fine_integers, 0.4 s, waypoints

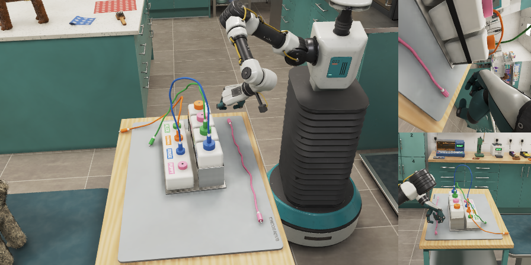R 312 -474 929, -57 -10 -82, 17 -99 0, 13, tips 18 27 106, 18 67 107, 7 43 74, -10 40 66, -22 39 59. Base. Camera 1667 -525 1741, -82 -4 -57, -3 100 -3
31225,-47353,92853,29337,2522,-9314,1289,1756,2716,10607,1751,6690,10740,656,4320,7382,-1015,4020,6587,-2156,3862,5949,0,0,0

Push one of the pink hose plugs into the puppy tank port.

31040,-47356,85699,29326,2671,-9261,1309,1765,2719,10607,1698,6645,10716,657,4321,7393,-1018,4024,6582,-2130,3855,5952,12,20,-1
